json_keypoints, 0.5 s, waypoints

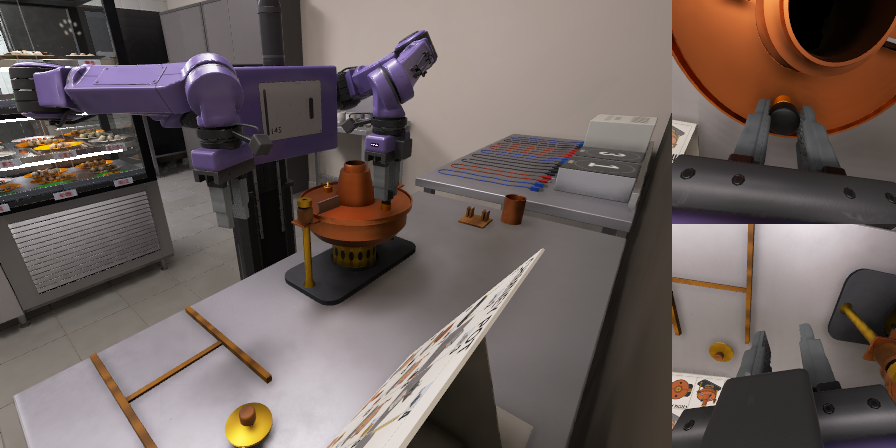R 430 -340 222, 1 0 -100, -45 89 0, 32. L 508 -32 212, -1 1 -100, -17 99 1, 29. Base. Camera 970 -562 455, -70 59 -41, 65 76 -2
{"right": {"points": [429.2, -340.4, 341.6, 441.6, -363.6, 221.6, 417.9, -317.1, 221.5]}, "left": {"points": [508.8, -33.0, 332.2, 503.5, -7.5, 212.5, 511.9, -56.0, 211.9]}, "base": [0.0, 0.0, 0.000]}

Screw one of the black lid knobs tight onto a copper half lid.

{"right": {"points": [429.3, -340.4, 341.6, 441.8, -363.6, 221.6, 418.1, -317.1, 221.5]}, "left": {"points": [508.1, -32.4, 334.8, 501.9, -0.3, 215.2, 511.8, -61.7, 214.4]}, "base": [0.1, 0.0, 0.000]}
